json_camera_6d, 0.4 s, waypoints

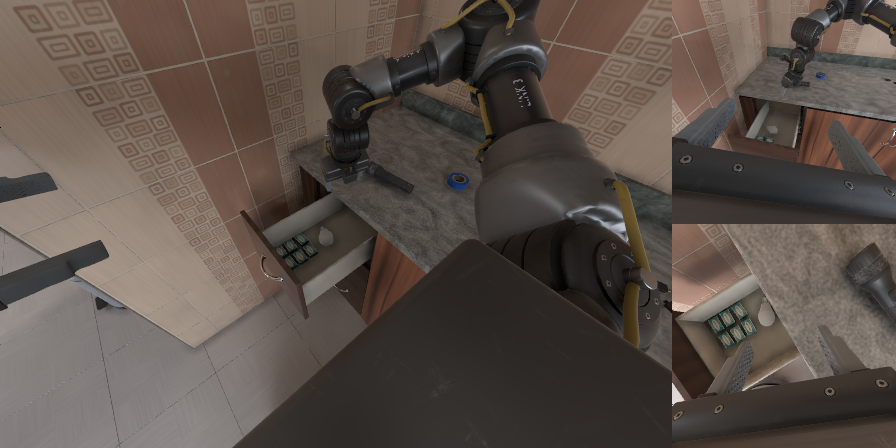R 19 -119 703, -2 29 96, 93 -34 13, 76. L -286 -7 262, 59 -41 69, 74 62 -26, 110. Camera 1415, 0 -65 -76
{"right": {"position": [0.019, -0.119, 0.703], "rotation": [-0.360, -0.895, 0.264, 0.933, -0.338, 0.126], "gripper": 0.076}, "left": {"position": [-0.286, -0.007, 0.262], "rotation": [0.320, -0.670, -0.670, 0.742, 0.617, -0.263], "gripper": 0.110}}

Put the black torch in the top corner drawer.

{"right": {"position": [0.182, -0.176, 0.702], "rotation": [-0.689, -0.693, 0.213, 0.713, -0.595, 0.370], "gripper": 0.076}, "left": {"position": [-0.286, -0.008, 0.262], "rotation": [0.320, -0.671, -0.669, 0.742, 0.617, -0.263], "gripper": 0.110}}
